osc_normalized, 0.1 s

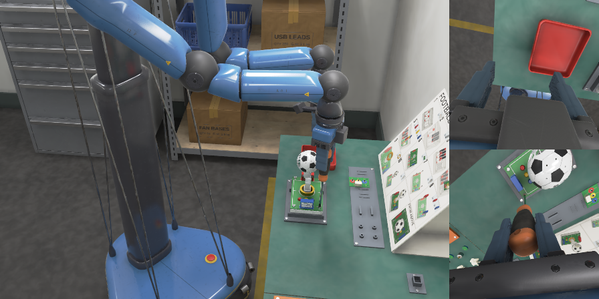R 550 149 207, 0 0 -100, -24 97 0, 33. L 341 408 114, 0 0 -100, 59 -81 0, 82. Base. Camera 1123 -776 1045, -57 56 -60, 72 70 -3

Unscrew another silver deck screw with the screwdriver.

[0.002, 0.000, 0.003, 0.001, 0.005, 0.357, 1.00, 0.000, 0.000, 0.000, 0.000, 0.000, 0.000, -0.75, 0.000, 0.000, 0.000]
